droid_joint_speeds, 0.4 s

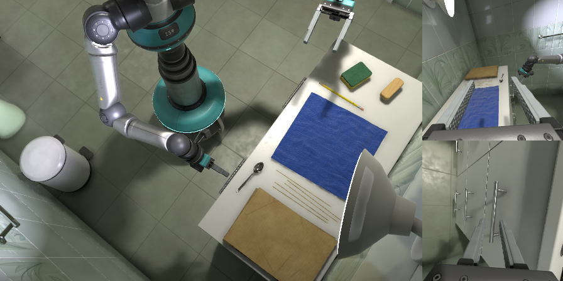R joints 33 26 -40 93 -138 66 -80, 503 -48 116, 44 39 -81, 74 35 57, 27. L joints 9 54 39 94 119 -88 126, 385 353 450, 58 -80 -17, -81 -57 -10, 74. Torso joints 134. Camera 794 -117 1349, -32 7 -95, 45 89 -9

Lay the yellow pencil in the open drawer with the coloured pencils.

[0.05, -0.17, -0.08, -0.33, -0.06, -0.18, -0.08, 0.66, -0.16, -0.05, 0.09, 0.14, -0.18, 0.15, 0.17, 0.63, 0.000]
